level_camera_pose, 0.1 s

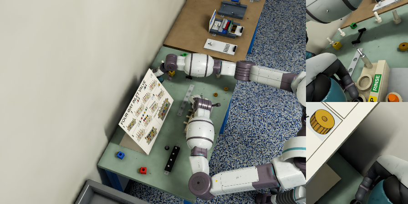R -117 1757 1377, -3 100 2, -99 -3 14, 1, tips 24 41 133, 27 70 136, 8 54 84. L 147 1730 1147, -2 100 2, 30 2 -95, 3, tips 24 -40 133, 27 -70 135, 9 -56 78. Base. Camera 1772, -6 82 58, 100 7 0
R471939594497600502401497514001t500500500i500500500m500500500 L537933537498600502530502405003t500500500i500500500m500500500 B500500500

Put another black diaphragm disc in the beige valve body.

R474932593497600502401497511000t500503499i501497498m500500499 L537933537498600502530503405006t500503500i499497500m500500501
